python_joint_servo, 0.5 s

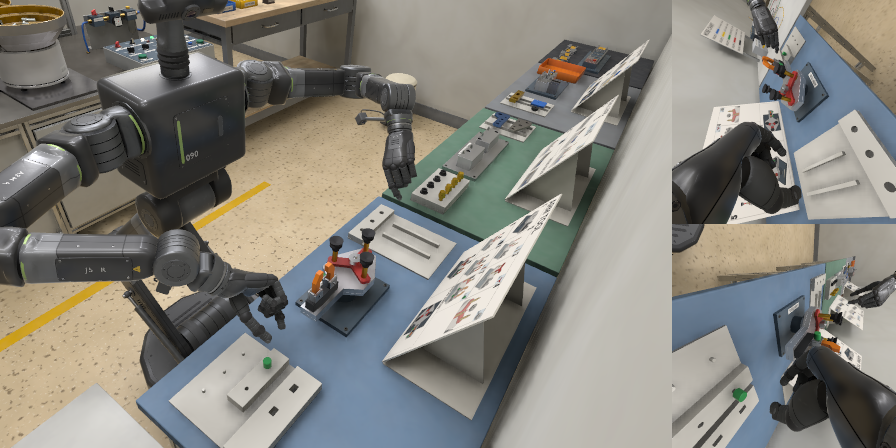R joints 98 69 -103 118 81 -34 -63, 501 -227 952, 74 -8 -67, -8 97 -21, 14, tips 15 26 125, 15 68 125, 7 44 74, -10 41 66, -22 39 60. L joints 74 68 -59 111 92 -61 -44, 489 262 1006, 41 11 -91, -26 97 0, 29, tips 15 -16 125, 15 -77 125, 7 -43 74, -10 -40 66, -22 -39 59. Torso joints 273. Base. Camera 847 -593 1613, -42 66 -63, 81 58 7
right.servo_j([1.716, 1.202, -1.796, 2.057, 1.409, -0.586, -1.095])
right.gripper.move(0.014)
right.move_thumb(0.015, 0.026, 0.125)
right.move_index(0.015, 0.068, 0.125)
right.move_middle(0.007, 0.044, 0.074)
right.move_ring(-0.010, 0.041, 0.066)
right.move_little(-0.022, 0.039, 0.060)
left.servo_j([1.285, 1.189, -1.028, 1.936, 1.604, -1.064, -0.762])
left.gripper.move(0.029)
left.move_thumb(0.015, -0.016, 0.125)
left.move_index(0.015, -0.077, 0.125)
left.move_middle(0.007, -0.043, 0.074)
left.move_ring(-0.010, -0.040, 0.066)
left.move_little(-0.022, -0.039, 0.059)
torso.move(0.273)
base.move(0.000, 0.000, 0.000)

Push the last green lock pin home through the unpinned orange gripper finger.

right.servo_j([1.721, 1.168, -1.809, 1.818, 1.888, -0.680, -1.175])
right.move_thumb(0.014, 0.026, 0.125)
right.move_index(0.014, 0.068, 0.125)
right.move_middle(0.007, 0.043, 0.074)
right.move_little(-0.021, 0.039, 0.060)
left.servo_j([1.298, 1.190, -1.021, 1.939, 1.610, -1.077, -0.757])
left.gripper.move(0.030)
left.move_index(0.015, -0.078, 0.125)
left.move_middle(0.006, -0.044, 0.075)
left.move_little(-0.021, -0.039, 0.059)
torso.move(0.267)
